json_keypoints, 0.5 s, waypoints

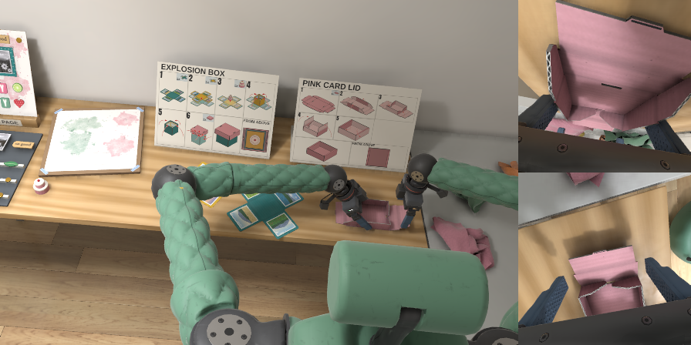R 736 -281 53, 0 0 -100, -100 5 0, 104. L 742 -172 16, -3 -67 -74, 100 -4 0, 100. Base. Camera -249 225 1314, 66 -2 -75, 4 -100 6
{"right": {"points": [735.2, -281.8, 172.7, 797.4, -284.6, 52.9, 673.6, -278.4, 52.5]}, "left": {"points": [745.6, -91.1, 104.7, 802.3, -173.9, 15.7, 682.5, -169.1, 15.8]}, "base": [0.0, 0.0, 0.000]}

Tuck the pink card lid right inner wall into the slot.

{"right": {"points": [733.4, -332.5, 172.5, 767.3, -343.5, 50.7, 692.6, -308.6, 54.8]}, "left": {"points": [745.4, -92.3, 103.9, 800.0, -174.8, 14.5, 684.1, -170.2, 14.8]}, "base": [-0.1, -0.1, 0.000]}
